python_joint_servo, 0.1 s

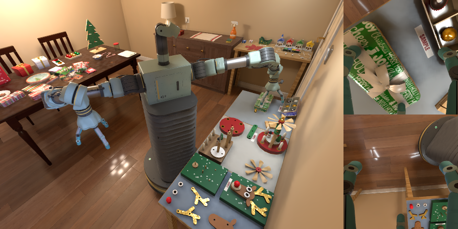R joints 136 83 -107 124 -125 143 78, 304 -422 282, 0 0 -100, 0 100 0, 142, tips 0 -82 147, 71 41 147, -71 41 147. L joints 120 56 110 78 54 60 -107, 143 768 60, 13 11 -99, 80 57 17, 142, tips 0 80 147, 73 -40 145, -77 -43 143. Torso joints 303. Base. Camera 927 -236 849, -74 21 -64, 32 95 -6
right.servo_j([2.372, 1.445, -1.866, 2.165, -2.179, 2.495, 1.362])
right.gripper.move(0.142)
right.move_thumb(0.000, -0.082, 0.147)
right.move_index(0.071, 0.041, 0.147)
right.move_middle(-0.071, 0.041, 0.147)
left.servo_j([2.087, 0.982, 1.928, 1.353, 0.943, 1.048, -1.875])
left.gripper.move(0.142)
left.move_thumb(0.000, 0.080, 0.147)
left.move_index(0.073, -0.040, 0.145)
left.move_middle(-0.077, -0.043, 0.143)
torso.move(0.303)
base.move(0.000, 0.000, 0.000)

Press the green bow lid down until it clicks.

right.servo_j([2.373, 1.438, -1.862, 2.167, -2.174, 2.496, 1.371])
left.servo_j([2.116, 1.016, 1.951, 1.372, 1.010, 0.996, -1.932])
left.gripper.move(0.136)
left.move_thumb(0.000, 0.079, 0.147)
left.move_index(0.064, -0.040, 0.148)
left.move_middle(-0.060, -0.038, 0.149)
base.move(0.000, 0.000, 0.001)
